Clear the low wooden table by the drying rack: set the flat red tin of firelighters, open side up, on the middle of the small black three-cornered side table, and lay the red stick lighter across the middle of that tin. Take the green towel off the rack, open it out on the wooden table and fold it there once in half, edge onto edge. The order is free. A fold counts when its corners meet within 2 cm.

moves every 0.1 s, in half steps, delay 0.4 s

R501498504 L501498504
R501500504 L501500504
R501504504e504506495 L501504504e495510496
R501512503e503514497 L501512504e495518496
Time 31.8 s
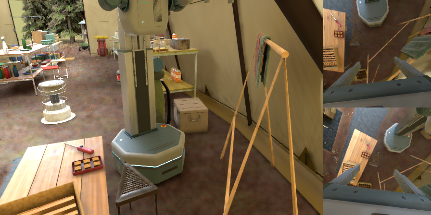C520 R437461523500600500583500556128e359392558 L560479504500600500582500557128e583424586

R501522503e503524497 L501522503e495528496
R501530503e503532497 L499530502e495536496
R501536503e503540497 L499538502e495542496
R501544504e503546497 L499544504e497550497
R501552504e502552494 L501552504e499556497
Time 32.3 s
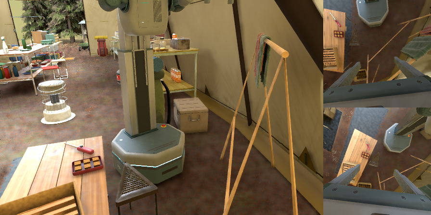C520 R437462524500600500583500556128e359393558 L560480504500600500582500557128e583425586

R501558504e503554492 L501558504e501560496
R501560503e501554492 L501560504e501560496
R501554503e502552494 L501554503e499556496
R499550504e503550497 L501550503e497554497
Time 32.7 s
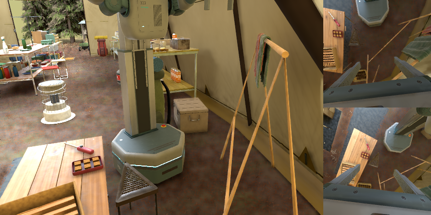C520 R437469523500600500583500556128e359399558 L560487504500600500582500557128e583431586

R499546504e503550497 L501548503e495552496
R499546504e503550497 L499548504e497552497
R501544503e503548497 L499546504e497552497
R501548503e503548497 L501546504e497552497
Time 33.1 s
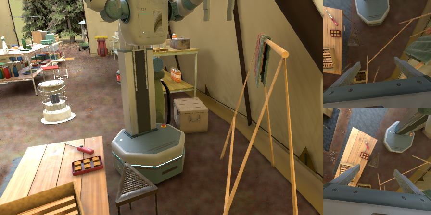C520 R437479523500600500583500556128e359409558 L560498504500600500582500557128e584441586

R501546503e503548497 L501546503e497552497
R501546504e503548497 L501546503e497552497
R501548504e504550495 L501548504e497552497
R501548504e503550497 L501548504e497554497
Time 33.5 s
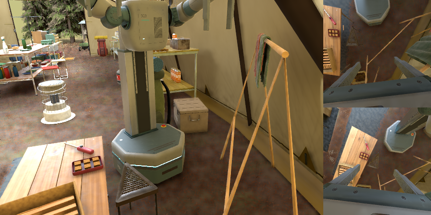C520 R437488523500600500583500556128e359418558 L560506504500600500582500557128e584450586

R501550503e504552495 L501550504e497556497
R501548503e503552497 L501548503e497554497
R499552502e501552496 L499552502e497556497
R499546502e503550497 L499546502e495552496
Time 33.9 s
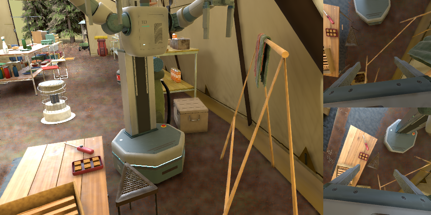C520 R437497523500600500583500556128e359426558 L560515504500600500582500557128e584459586

R499548504e503550497 L499548504e497554497
R501546504e503550497 L501548504e497552497
R501548504e503550497 L501548504e497554497
R501548503e504550495 L501550503e497554497
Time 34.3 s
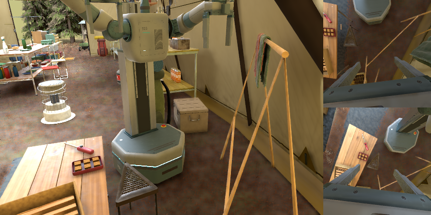C520 R437505523500600500583500556128e359436558 L560523504500600500582500557128e584468586

R501548503e503550497 L501548503e497554497
R501550503e503552497 L501550503e497554497
R501550503e503552497 L501550503e497556497
R501550503e501552496 L499550502e497556497
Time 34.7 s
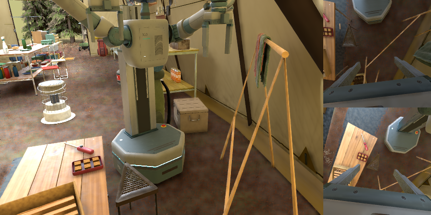C520 R437515524500600500583500556128e359445558 L560533504500600500582500557128e584477586

R501550503e501552496 L499550502e497554497
R499548502e501552496 L499548502e497554497
R499548504e503550497 L501548504e497552497
R499548504e503550497 L501548504e497552497
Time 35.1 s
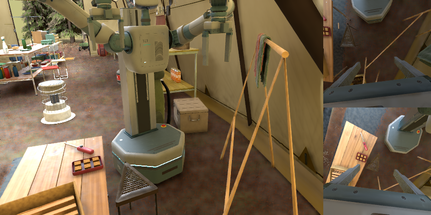C520 R437524523500600500583500556128e359454558 L560543504500600500582500557128e584486586

R501548504e503550497 L501548504e497554497
R501550503e503550497 L501550503e497554497
R501548503e503550497 L499548502e497554497
R501548503e503550497 L499548502e497554497
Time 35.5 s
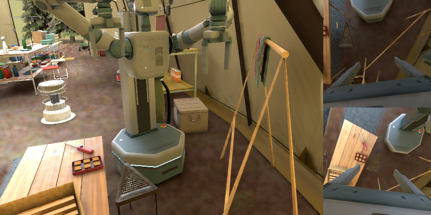C520 R437533523500600500583500556128e359463558 L560552504500600500582500557128e583495586

R501546503e503550497 L499546502e497554497
R499544502e503550497 L501544503e497552497
R499538502e503548499 L501538503e494548498
R501530503e504540501 L501530503e494540498
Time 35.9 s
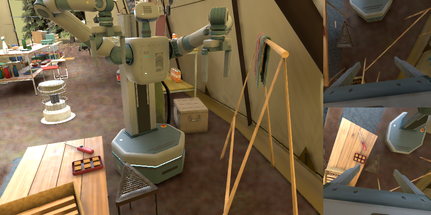C520 R437542524500600500583500556128e359472558 L560561504500600500582500557128e584504586

R501520503e504528499 L499522502e494530498
R501512503 L501512503
hold
hold
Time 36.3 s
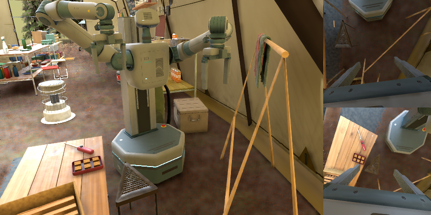C520 R437551523500600500583500556128e359481558 L560569504500600500582500557128e583513586

hold
L499500504
hold
hold
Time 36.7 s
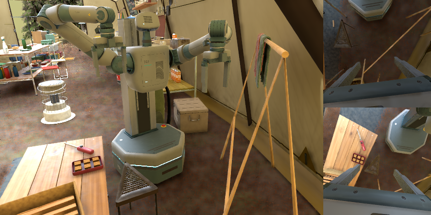C520 R437553523500600500583500556128e359484558 L560572504500600500582500557128e583516586

R487514495498492499500 L507500509493504502500
R474532484496484501500 L515502518484510503500
R456554474492472499500 L524504528475514506500
R446568466490464499500 L528504535468520508500
R437580461490458499500 L532506541463522510500
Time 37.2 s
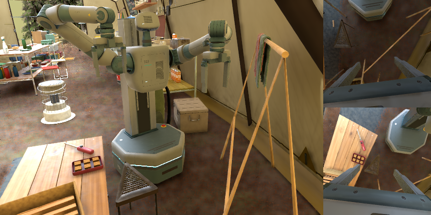C520 R437554523500600500583500556128e359484558 L560572505500600500583500556128e583516586

R434584458489458500500 L532504543460524511500
R437582457487458500500e440634485 L532504543463522510500
R441580458489458500500e450588514 L532504543463520510500
R442582459489458500500e461552533 L534504542461520509500
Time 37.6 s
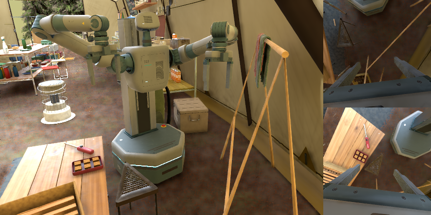C520 R429564518501600496572502570128e351496555 L564573509496599484587511548128e596517596

R443588457490456503500e470530536 L538506543459518509500
R446594455492456504500 L540508544459516509500
R451598453494456504500 L540510542457512508500
R457602453499456504500e494516498 L543512541455508507500
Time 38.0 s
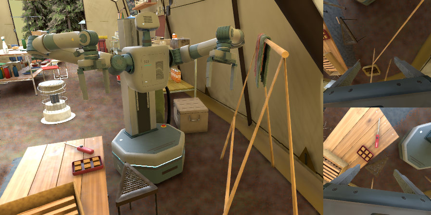C520 R418579510505599491551505586128e340519552 L570574516487592462592525531128e614523614

R463604453501454504500e502518482 L545512541455506507500
R470608451502456507500 L547514542455502507500
R477610452502456507500 L549514541455500507500
R483612452503456510500 L551516541455496507500
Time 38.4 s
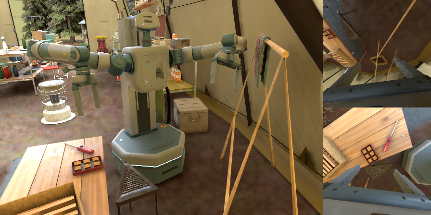C520 R410596502507599489526509596128e335524558 L577576523479578441592536514128e627534635

R487612453505456510500 L551516541454494509500
R489610454507458511500 L552516539452494509500
R490606456507460509500 L552516539452494509500
R492586463506468508500 L548516538458494506500
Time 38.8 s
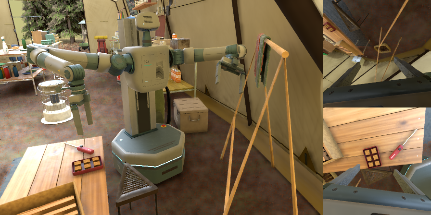C520 R405615493506600493498507600128e336529553 L586578530475558423591542502128e634548658

R494560475502476505500 L541512535464494506500e487548572
R496538482501484504500 L536510532468494506500e486552559
R497522490 L532508528470494506500e483560547
R498510495499496502500 L529510525473496505500e481570542
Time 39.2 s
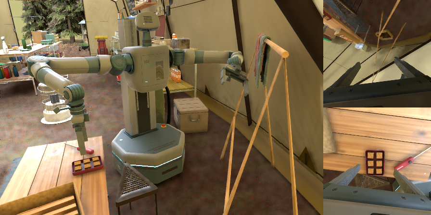C520 R403635485502600499472502596128e340543542 L595582537476533409589546494128e634560678

R498502499 L530508523475496504500
L530508523475496504500
L531508526473494503500
L532508528473494503500
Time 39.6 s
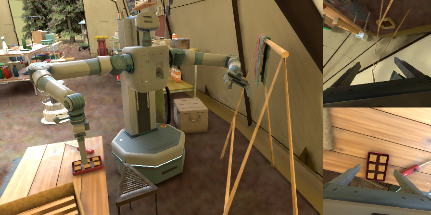C520 R402642482500600500463500593128e342551538 L601584542479514403587547488128e632569690

L536508530471494505491
L542506538467492503500e466568530
L555506549461488501476e462564535
L567502564461480497500e458560542
